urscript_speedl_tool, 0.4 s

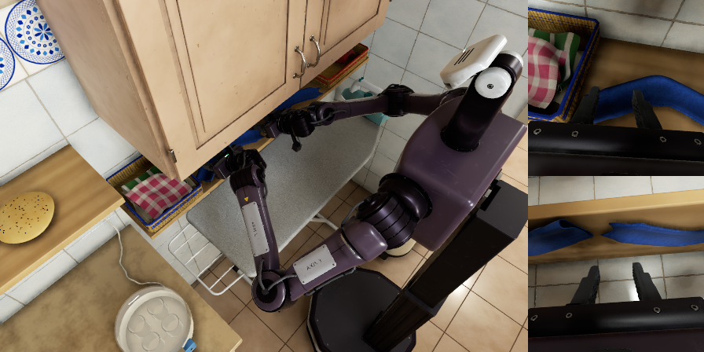R -23 942 906, -60 56 57, -68 0 -73, 44. L -183 936 736, -65 56 50, 61 0 79, 44. Base. Camera 2140, -1 81 58, 100 2 0

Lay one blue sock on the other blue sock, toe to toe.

speedl(in_tool([0.001, 0.056, -0.002, 0.00, 0.00, 0.00]), a=5) # right
rq_move(153) # right
speedl(in_tool([-0.001, -0.018, 0.007, 0.08, -0.03, -0.07]), a=5) # left
rq_move(152) # left
set_base([0.000, 0.000, 0.000])
